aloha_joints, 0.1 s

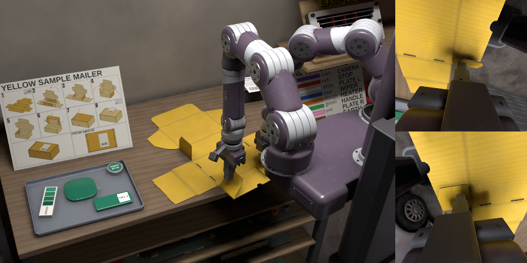R joints -30 40 56 77 2 8 -64, 341 -24 872, -1 0 -100, 100 5 -1, 0. L joints -8 46 31 111 1 -8 -79, 331 150 904, 0 0 -100, -100 -6 0, 0. Torso joints 865. Base. Camera -667 990 2050, 65 -46 -60, -56 -83 3
[-0.143, 0.808, 0.534, 1.938, 0.016, -0.134, -1.385, 0.00, -0.529, 0.700, 0.970, 1.342, 0.028, 0.132, -1.122, 0.00, 0.865, 0.000, 0.000, 0.000]

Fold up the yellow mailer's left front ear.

[-0.190, 0.885, 0.538, 1.873, -0.035, -0.152, -1.288, 0.00, -0.532, 0.724, 0.967, 1.327, 0.002, 0.130, -1.094, 0.00, 0.864, 0.000, 0.000, 0.000]
